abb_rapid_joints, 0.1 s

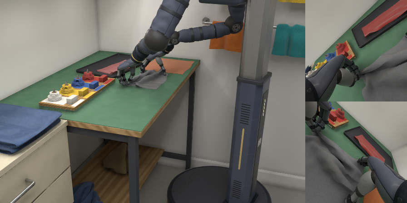R joints 2 13 -36 87 -6 -47 31, 449 -80 11, 1 0 -100, 98 21 1, 96, tips 15 -17 120, 21 111 121, 4 111 122, -12 112 119, -28 109 99. L joints 16 27 -59 88 -9 -60 74, 465 136 18, 1 1 -100, -99 -15 -1, 0, tips 15 -43 122, 21 -56 125, 4 -54 124, -13 -53 122, -28 -54 109. Torso joints 896. Base. Camera -512 1481 596, 49 -79 -38, -85 -53 0
T_ROB_R: MoveAbsJ [2.1,13.0,-36.3,86.9,-6.5,-47.2,30.9], vmax, fine, tool0;
T_ROB_R: g_MoveTo 96.0;
T_ROB_R: Set_thumb [14.9,-17.2,120.4];
T_ROB_R: Set_index [21.0,111.0,121.4];
T_ROB_R: Set_middle [3.8,110.8,122.3];
T_ROB_R: Set_ring [-12.3,111.6,119.0];
T_ROB_R: Set_little [-27.9,108.9,99.2];
T_ROB_L: MoveAbsJ [16.4,26.6,-59.3,87.8,-8.9,-59.9,74.2], vmax, fine, tool0;
T_ROB_L: g_MoveTo 0.0;
T_ROB_L: Set_thumb [15.3,-42.8,122.5];
T_ROB_L: Set_index [20.9,-56.3,124.6];
T_ROB_L: Set_middle [3.7,-54.4,123.6];
T_ROB_L: Set_ring [-12.8,-52.6,122.0];
T_ROB_L: Set_little [-27.9,-54.3,109.3];
Set_torso [896.3];
Set_base [0.0,0.0,0.0];

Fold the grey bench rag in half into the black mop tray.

T_ROB_R: MoveAbsJ [2.7,12.7,-36.3,85.8,-6.2,-47.1,30.8], vmax, fine, tool0;
T_ROB_R: Set_thumb [14.9,-20.8,118.3];
T_ROB_R: Set_index [20.9,113.6,120.1];
T_ROB_R: Set_middle [3.8,116.9,119.2];
T_ROB_R: Set_ring [-12.3,115.1,116.9];
T_ROB_R: Set_little [-27.9,112.3,96.7];
T_ROB_L: MoveAbsJ [16.4,26.3,-59.1,87.3,-9.6,-59.7,74.6], vmax, fine, tool0;
T_ROB_L: Set_thumb [16.0,-50.1,119.8];
T_ROB_L: Set_index [20.0,-50.6,122.6];
T_ROB_L: Set_middle [3.8,-53.3,123.1];
T_ROB_L: Set_little [-27.0,-54.7,109.3];
